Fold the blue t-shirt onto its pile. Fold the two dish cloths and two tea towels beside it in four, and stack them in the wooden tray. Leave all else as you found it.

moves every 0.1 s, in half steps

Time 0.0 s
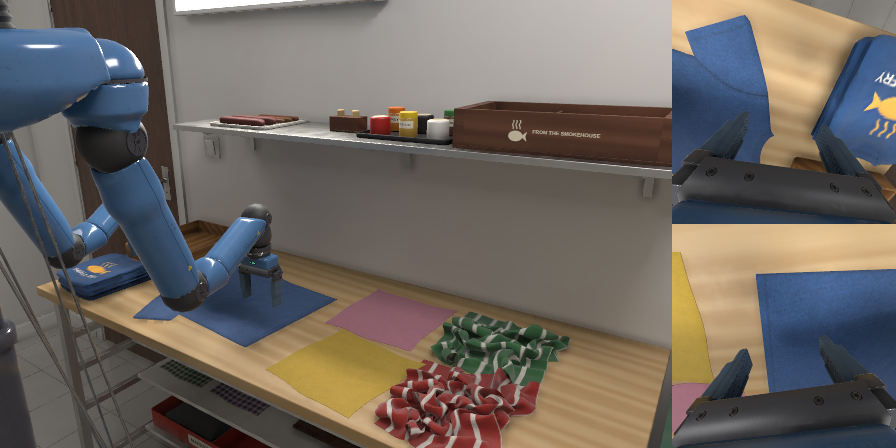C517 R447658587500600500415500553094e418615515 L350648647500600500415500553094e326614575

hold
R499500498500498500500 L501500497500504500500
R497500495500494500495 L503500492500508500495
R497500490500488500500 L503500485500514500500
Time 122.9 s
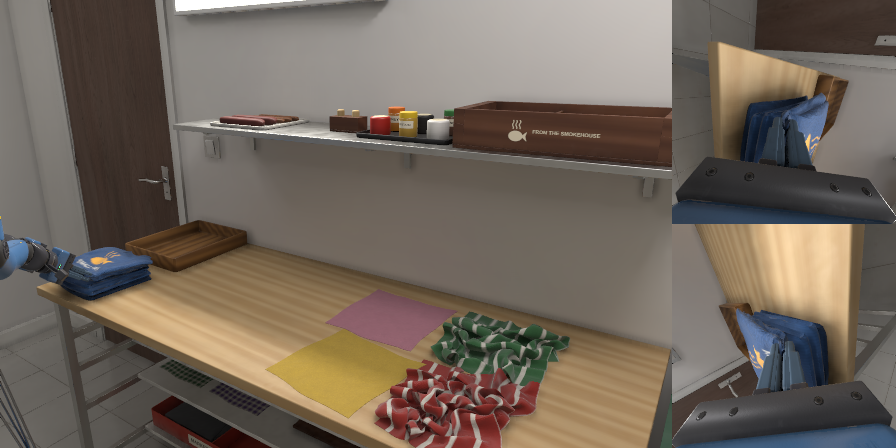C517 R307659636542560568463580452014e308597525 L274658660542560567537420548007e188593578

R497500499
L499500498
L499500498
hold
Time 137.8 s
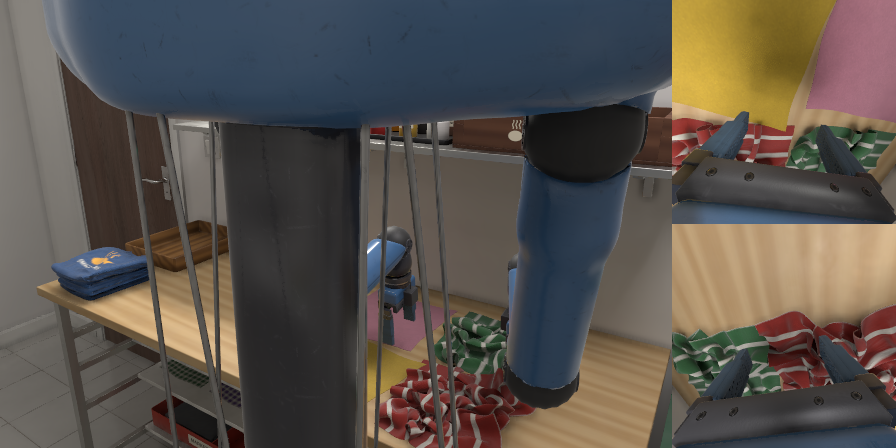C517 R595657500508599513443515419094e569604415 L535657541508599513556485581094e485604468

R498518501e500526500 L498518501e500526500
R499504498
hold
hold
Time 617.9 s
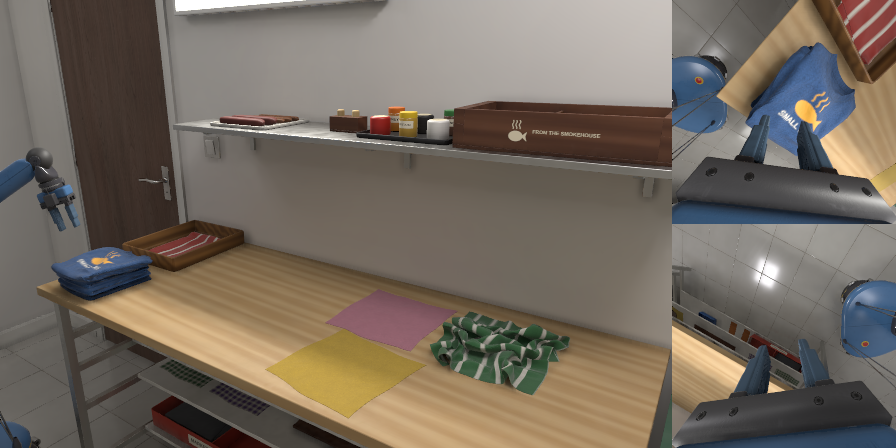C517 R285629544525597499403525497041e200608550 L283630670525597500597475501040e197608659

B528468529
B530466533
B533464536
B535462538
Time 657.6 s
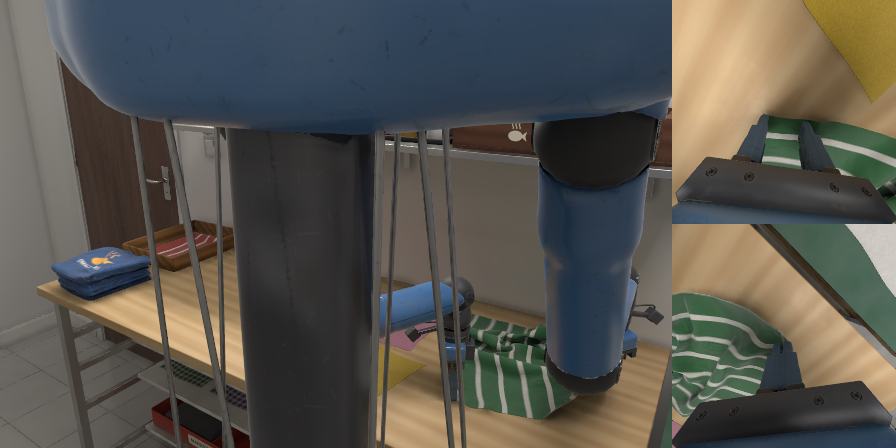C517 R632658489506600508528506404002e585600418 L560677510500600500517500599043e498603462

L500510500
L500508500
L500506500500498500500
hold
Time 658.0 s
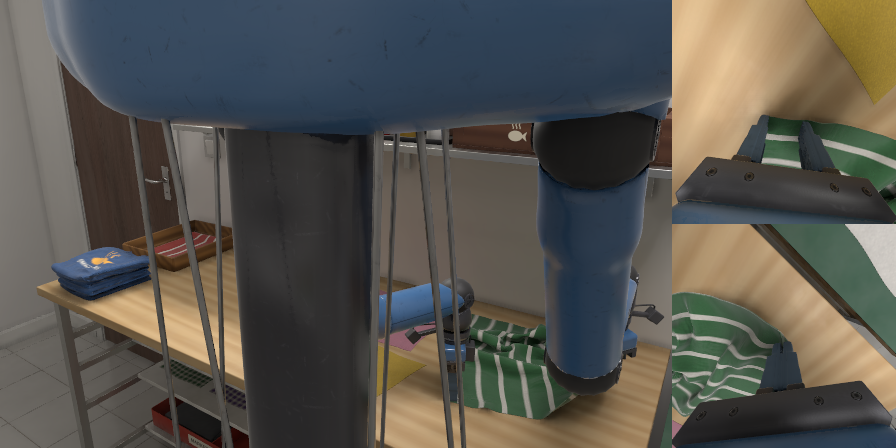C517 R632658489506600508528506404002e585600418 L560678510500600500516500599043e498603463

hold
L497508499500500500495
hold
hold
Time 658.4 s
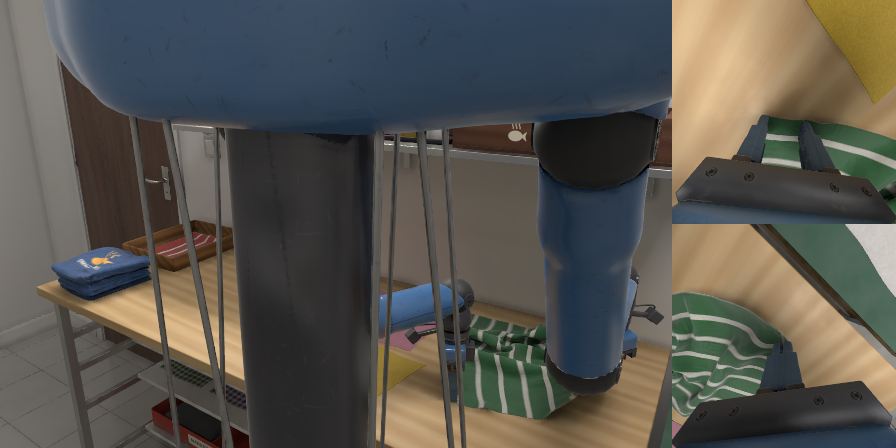C517 R632658489506600508528506404002e585600418 L560678510500600500516500599043e498603462

hold
hold
hold
L499508498498500501496
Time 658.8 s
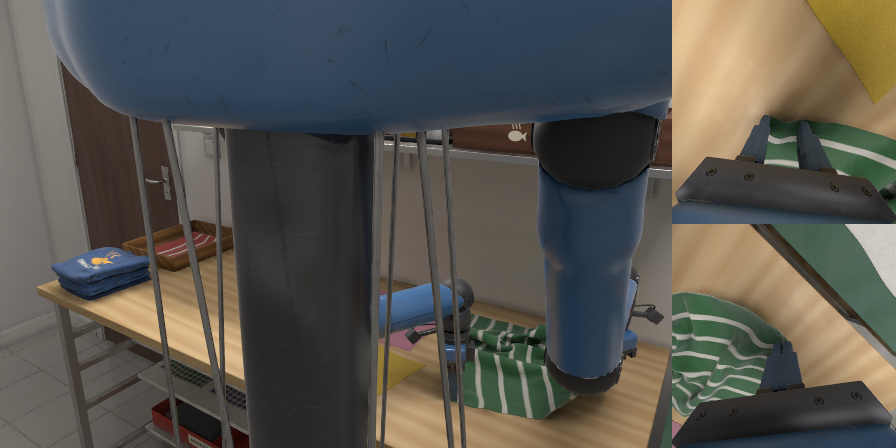C517 R632658489506600508528506404002e585600418 L561678510500600500516500599035e498603463

hold
L497508499500500500495
hold
L497508499500502500496
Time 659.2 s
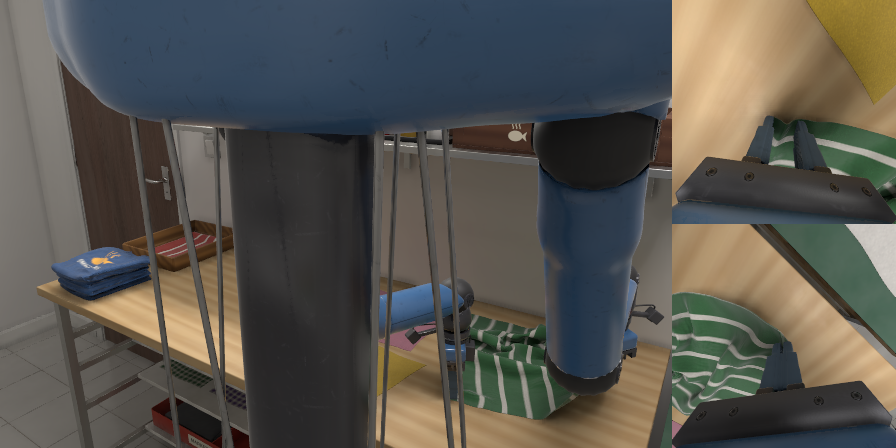C517 R632658489506600508528506404002e585600418 L561678510500600500516500599027e498603463

hold
L497508499498500501496
hold
hold
hold
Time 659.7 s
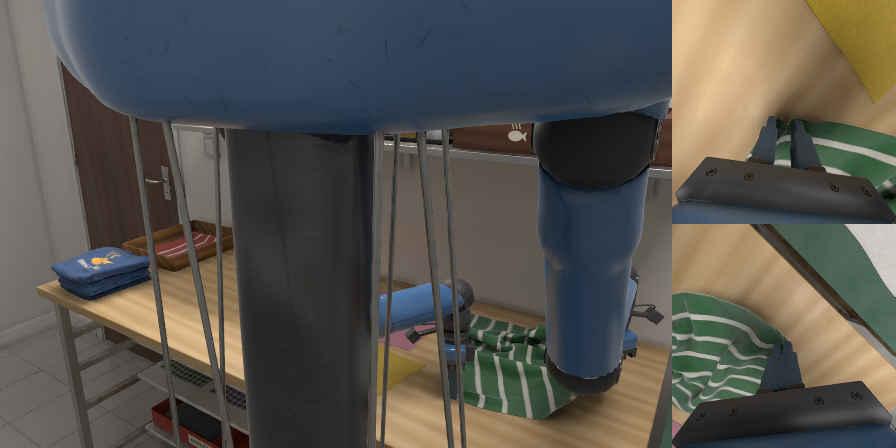C517 R632658489506600508528506404002e585600418 L561678510500600500516500599023e498603463

L497508499501500502495
hold
L496508497498500501494
hold
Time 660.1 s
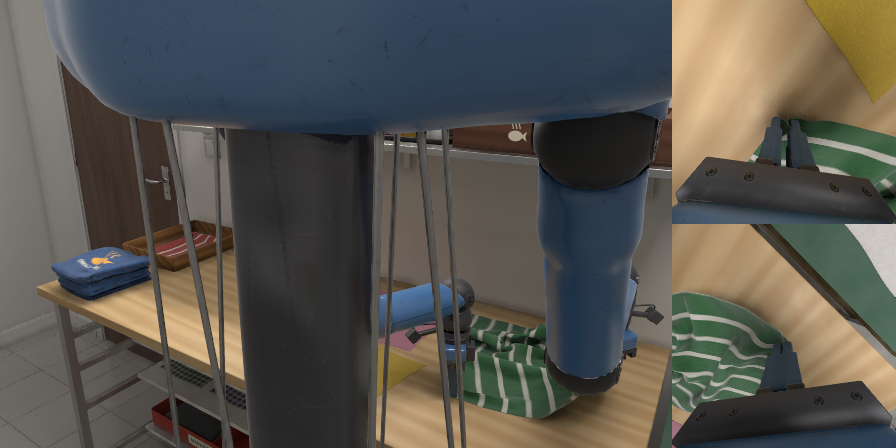C517 R632658489506600508528506404002e585600418 L561678510500600500516500599013e498603463

L497508499500500500495
hold
hold
hold
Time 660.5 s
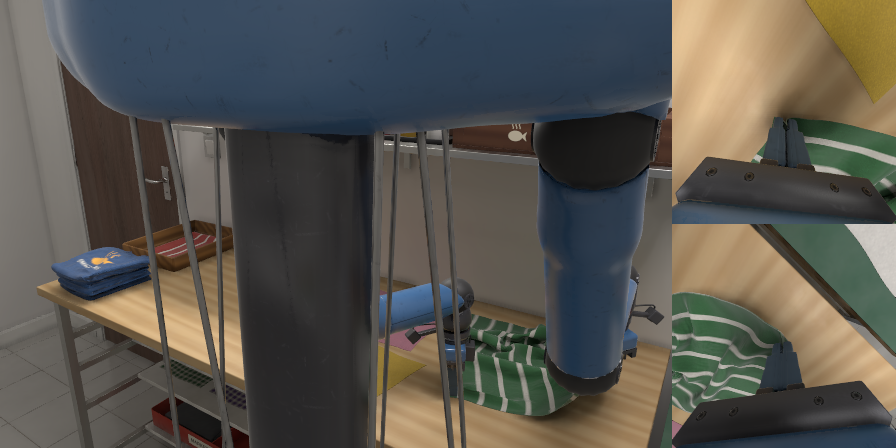C517 R632658489506600508528506404002e585600418 L561678510500600500516500599006e498603463

hold
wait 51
R500500500502502499500 L497504499
R500498500502504499500 L496498500502502499500
R500498500502506499500 L496490502504506498495
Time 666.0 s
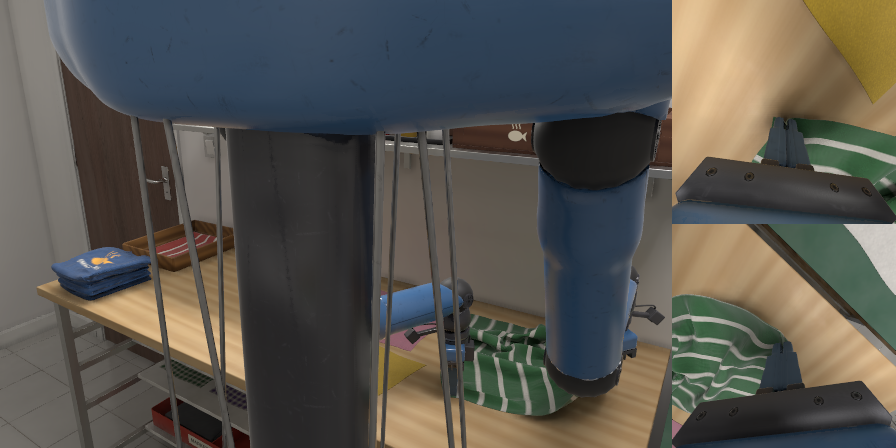C517 R632658489507599508526506404002e585601417 L560677510501600501518499598005e498603462

R499494498502508499500 L497480504505508497500
R498490496504510500500 L498468505507510496500
R495486496504510500500 L496462506507510496500
R495484496504512500500 L497456508507510496500
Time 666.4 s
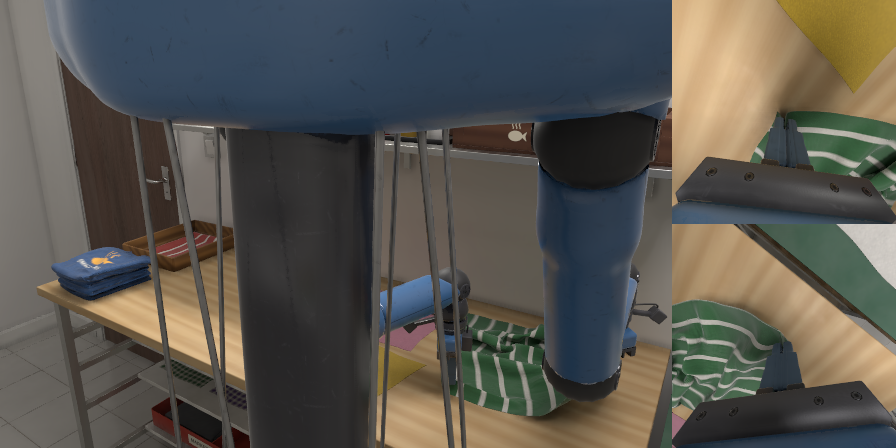C517 R631656489508599510518509402002e584602416 L560670511504600506525493597005e495604460

R498482496506514499500 L498452510510512497500
R499474498514516497500 L500448513515512495500
R497466499521520496500 L501442515521512492500
R496456497524522494500 L501432515524514490500
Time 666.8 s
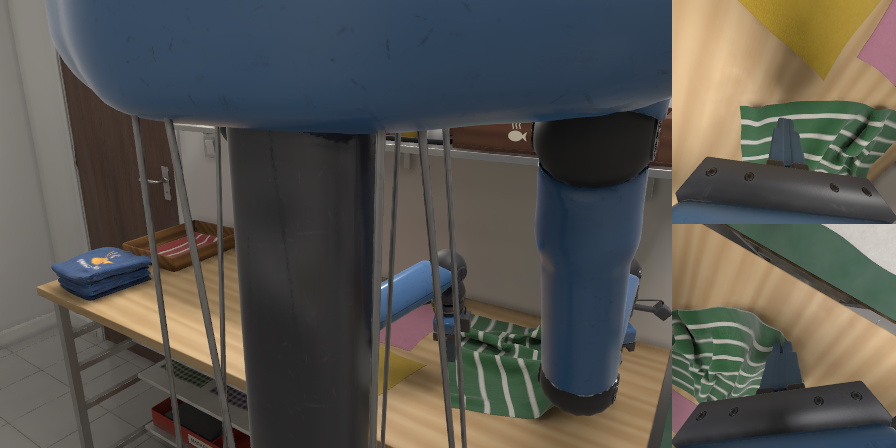C517 R631649488512597521505520402002e581604411 L560658515510598518533480592000e491606457

R498464496516514496500 L501450511517510494500
L500480504
hold
R501502502500500500500
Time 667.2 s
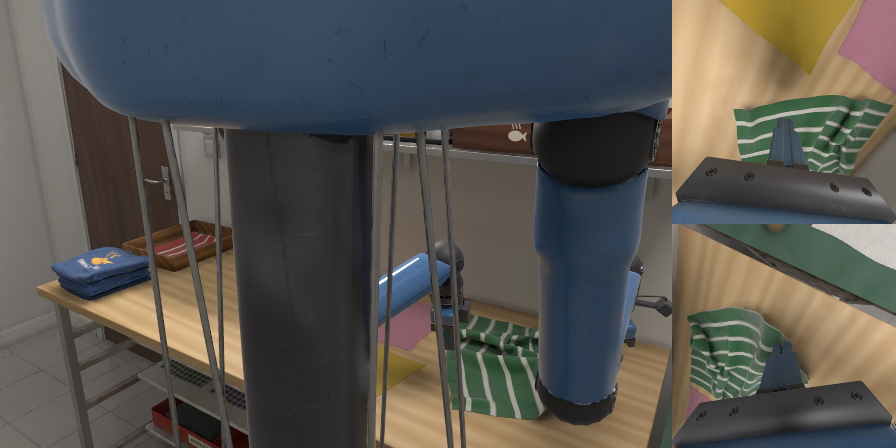C517 R631646488514596525501525403002e579605408 L560653516512597523536474590000e489606455

hold
R500500500
hold
hold
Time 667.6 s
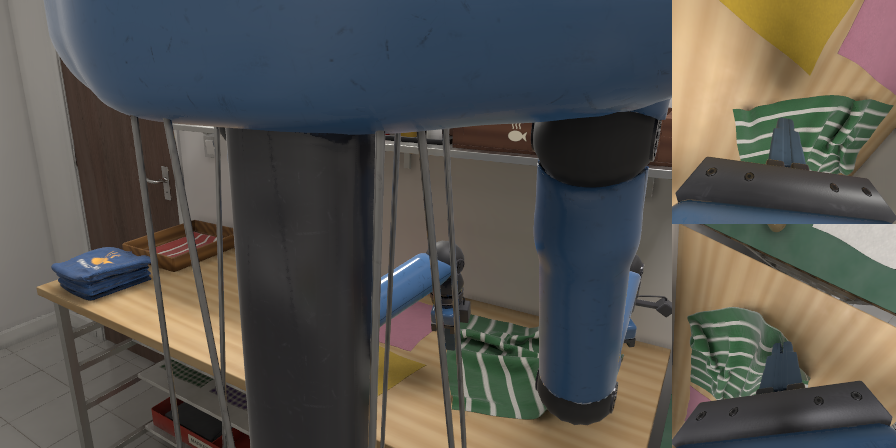C517 R631646488514596525501525403002e579605408 L560653516512597523536474590000e489606455

hold
R500500500
R500498500
R497492499502502499500 L499498498500500496500
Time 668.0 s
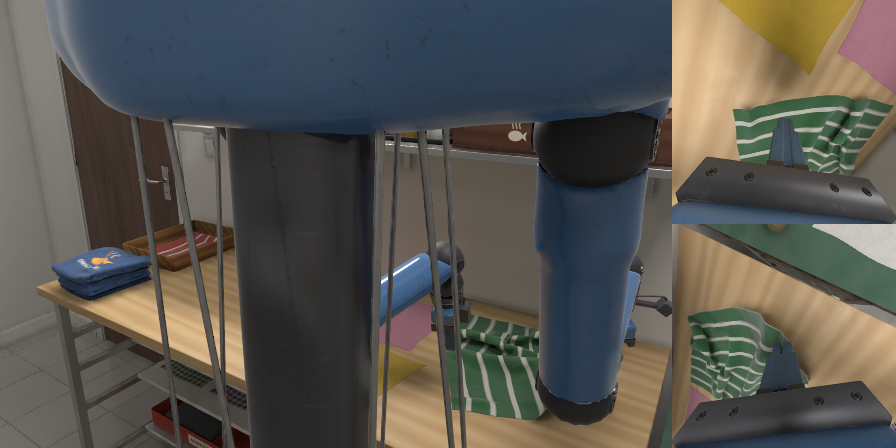C517 R631646488514596525501525403002e579605408 L560653516513597523535474590000e489606455

R497484499504502498500 L498494496498500492510
R495474498508504498500 L495492496498502487506
R493466499510506497500 L495490496498502483508
R491458500510508497500 L496488493496500479500
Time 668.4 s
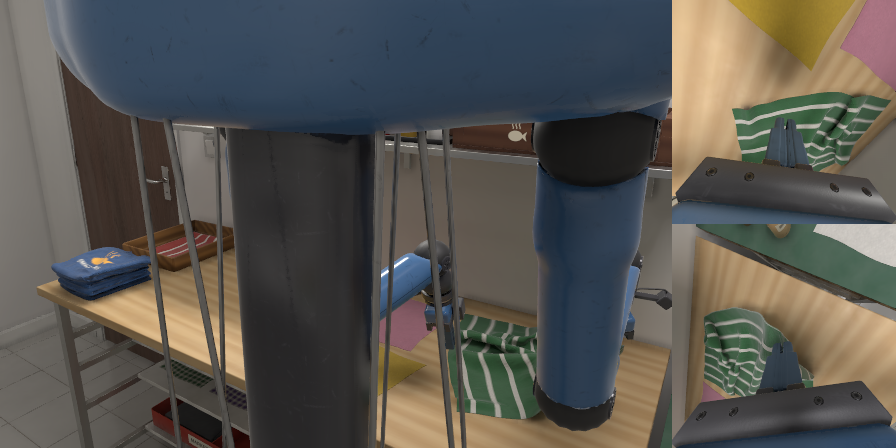C517 R630640488517594530498531405002e578605406 L559651515524595521533472590010e485607453

R488452499512508496500 L496486493497500477506
R491448500513508495500 L496486493497500477500
R492448502513508495500 L495486491495500478506
R490448503513508495500 L495484491494500476500
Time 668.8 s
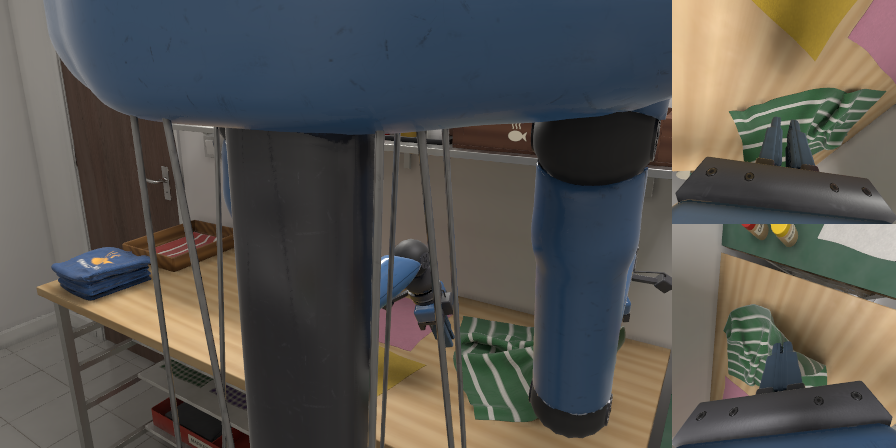C517 R628629488522590537494539408002e575606404 L558648513538591518529470591012e479608449

R490448503513508495500 L496484493496498475503
R491448505513508495500 L496486493497498477500
R492448506514508497500 L497486495496498479500
R493448508516508496500 L497484495496496479500
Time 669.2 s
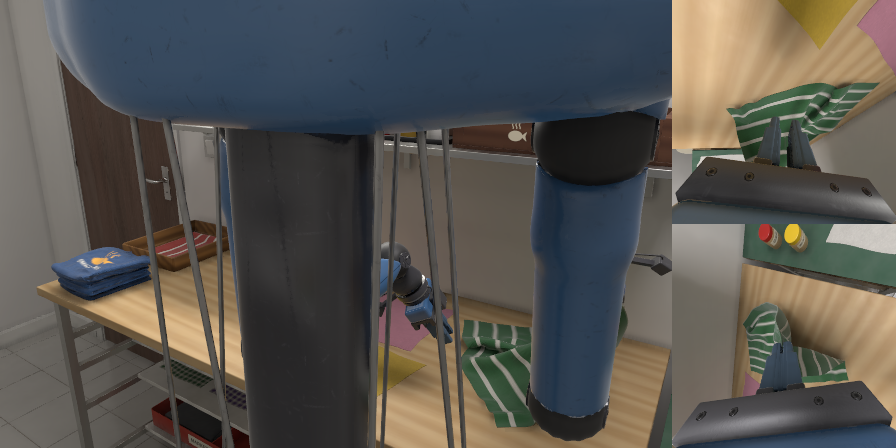C517 R626618489527585545490549413002e574607403 L558645512553583516522468592015e473608444

R492448511516508496500 L497486495495496478505
R492448511517508498500 L497486495495496478500
R491446509517508498500 L497486495496496479503
R491446509517506498500 L497484495496496479500
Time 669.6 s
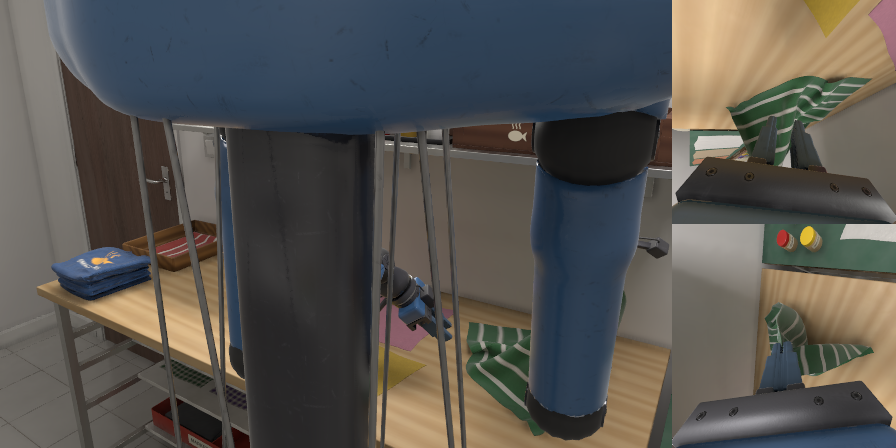C517 R624605491532578554485561422002e574606403 L557641511567572516512468594023e470608439

R490448512516506496500 L497486495496494479503
R490448512516508496500 L498486496496494479500
R490446512517508498500 L500484496494494479503
R490446512517506498500 L498484496494494479500
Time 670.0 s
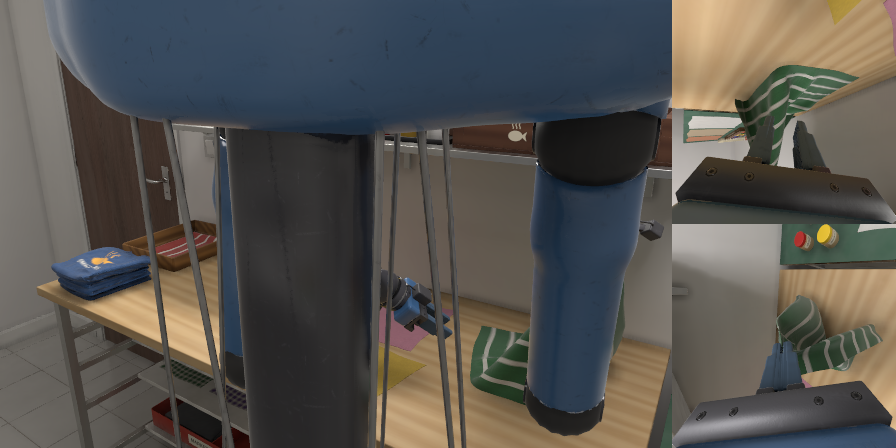C517 R622593494537570562483570431002e574606405 L557638510577561516503471596029e467608435

R490448512517506498500 L498486496496494479503
R492448511517506498500 L501486497497492481500
R491446509516508496500 L501484497494492480503
R491448509514508497500 L501484497494494480500
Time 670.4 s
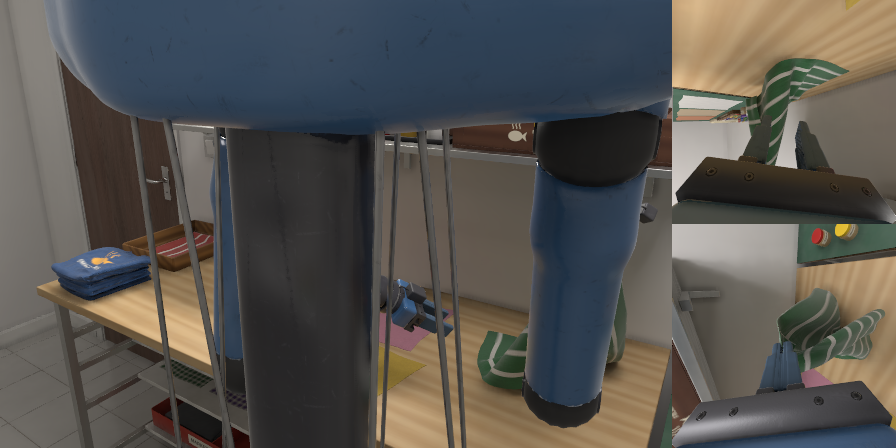C517 R620583496541562567481578440002e574605408 L557635509584551519494474596035e465607430

R492448511515506499500 L501486497494494480503
R492448511513502498500 L502486495494492480500
R493446508513502498500 L502484495495492482500
R495446507513502498500 L504484495495494482500
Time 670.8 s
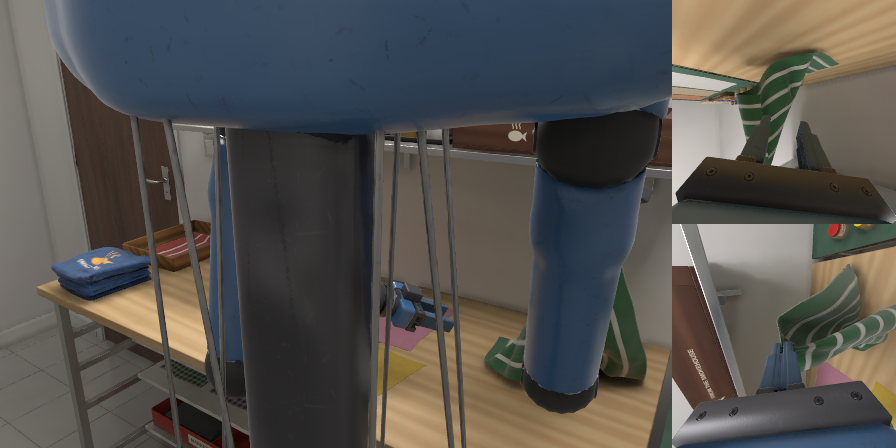C517 R618571498544554572480584449002e575604413 L557632508589539522486479597038e463606427

R494446510513502498500 L504486495494494483505
R492448511511504499500 L504486495494492483500
R494448510511504499500 L504484495494492483503
R494446510513502498500 L503484496494494483500
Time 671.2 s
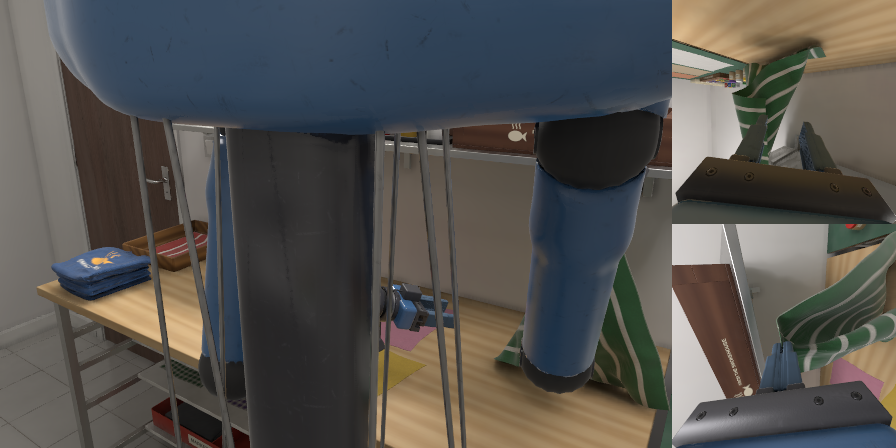C517 R617558501546547575480588458002e577601420 L558628507593527526477487597046e462606425

R494446510513502498500 L503484496494494483503
R494446510511502499500 L504484495494494483500
R496448509510502497500 L505484493494494483500
R496454509510502497500 L504486495495494485500
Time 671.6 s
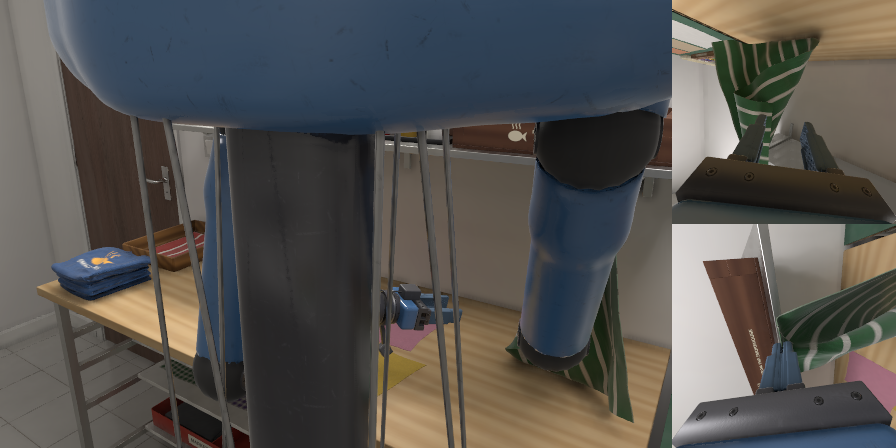C517 R615547503548541578481591464002e578597428 L559625506594518528472495596049e460605423

R496462506508502498500 L504490498495496489503
R498472505506502499500 L504492498496496493500
R497480504 L503494496497498495500
R498490501503500501500 L501496497
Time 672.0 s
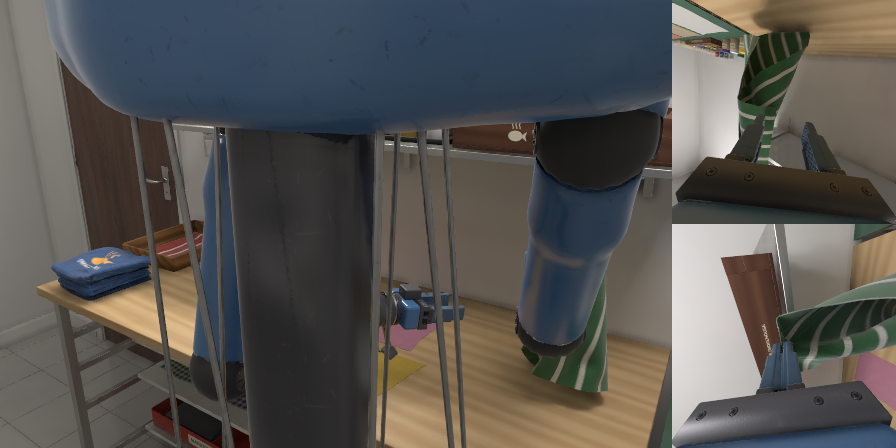C517 R615541504549537579481593469002e578595432 L560623506594512531469500595052e459605423

R500496500
R502498499502500499500
hold
hold
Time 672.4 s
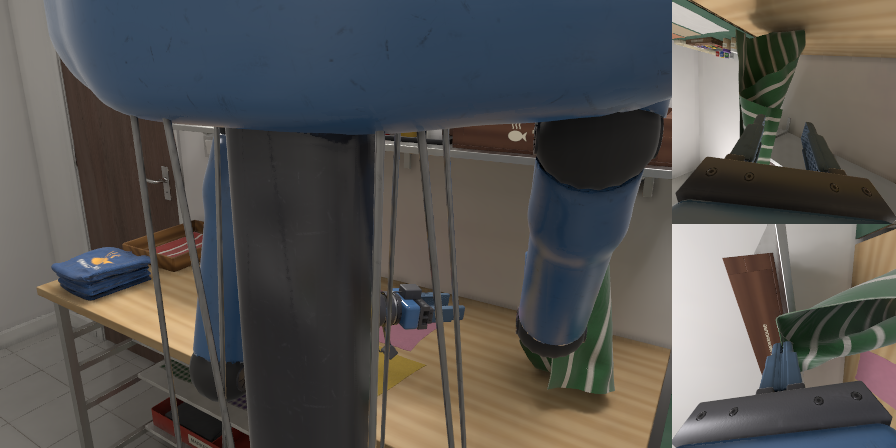C517 R615540504549536579481593470002e579595432 L560623506594512530469500595052e459605423

hold
hold
hold
hold
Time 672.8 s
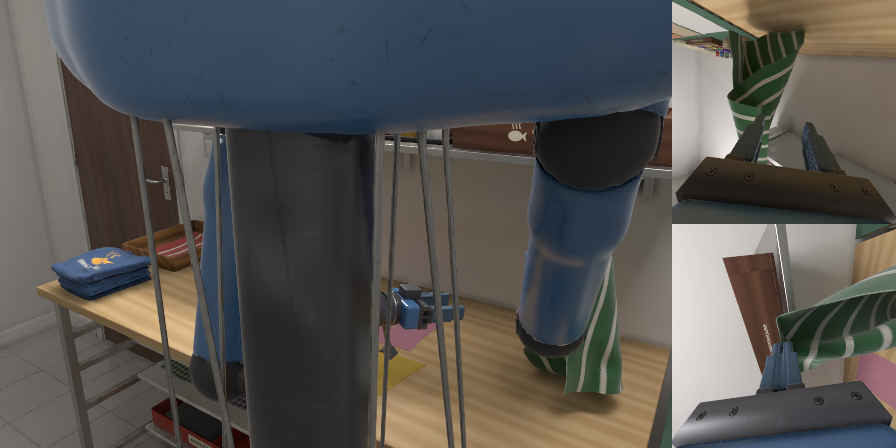C517 R615540504549536579481593469002e579595432 L560623506594512530469500595052e459605423

hold
hold
hold
hold
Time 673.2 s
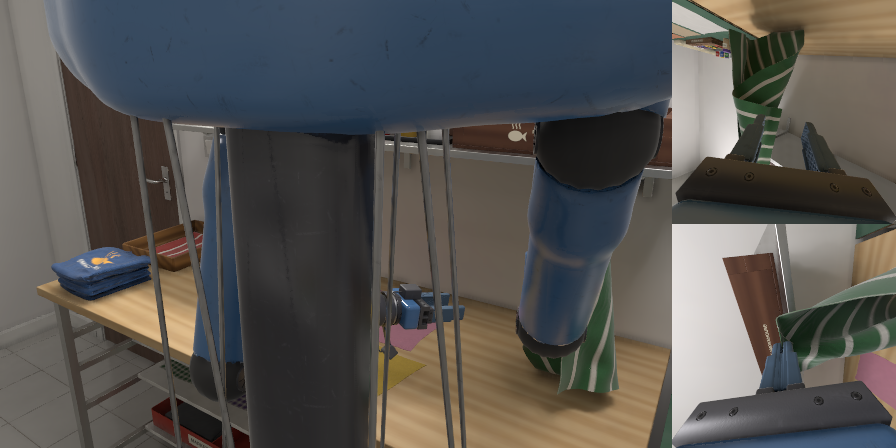C517 R615541504549536579481593469002e579595432 L560623506594512530469500595052e459605423

hold
hold
hold
hold
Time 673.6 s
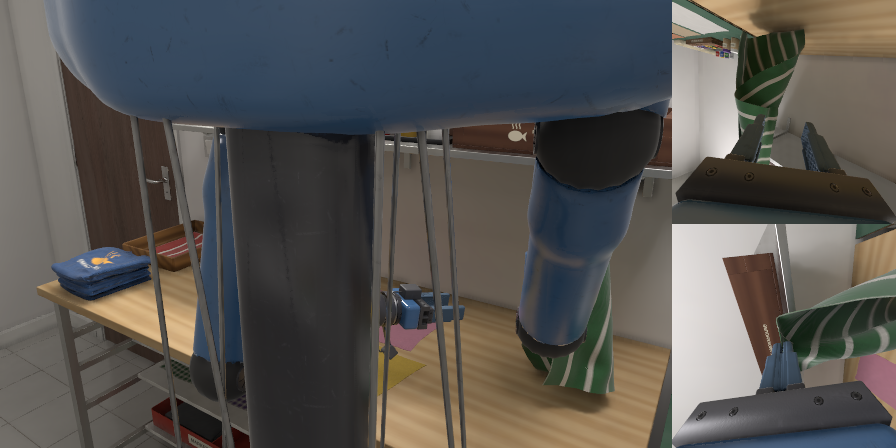C517 R615541504549536579481593469002e579595432 L560623506594512530469500595052e459605423

hold
hold
hold
hold
